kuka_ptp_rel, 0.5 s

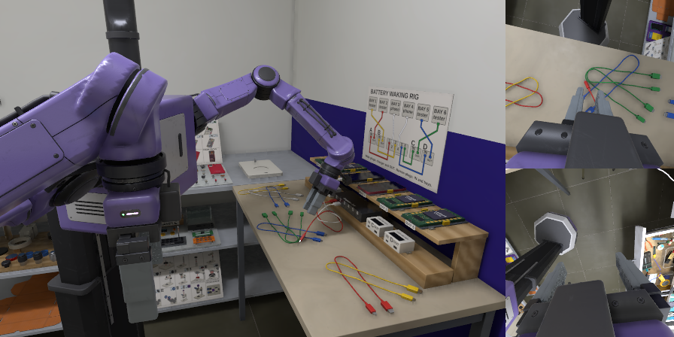R joints 136 106 75 142 -4 -159 86, 279 -360 315, 0 0 -100, 42 -91 0, 94. L joints 123 44 21 90 -14 -84 -119, 439 331 114, -41 -21 -89, -46 89 0, 25. Torso joints 772. Base. Camera 479 -655 556, -22 93 -30, 97 22 -1

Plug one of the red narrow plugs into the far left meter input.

R: PTP_REL {A1 0.04, A2 0.00, A3 -0.09, A4 -0.05, A5 -0.07, A6 0.02, A7 -0.07}
L: PTP_REL {A1 -0.97, A2 -1.40, A3 0.89, A4 0.49, A5 -0.98, A6 0.22, A7 -1.36}
